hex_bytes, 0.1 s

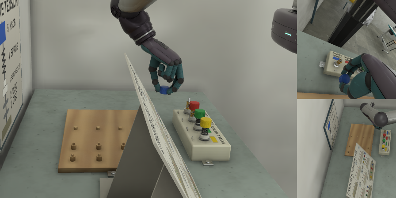R 60 324 1116, -1 100 0, 97 0 -22, 17, tips 15 30 124, 24 62 125, 6 61 125, -10 42 57, -22 42 51. Base. Camera 423, 2 30 95, 100 -5 0

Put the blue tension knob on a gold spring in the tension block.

8398AC824800800800FAA800800800800800800800800800800800800800800800800800800
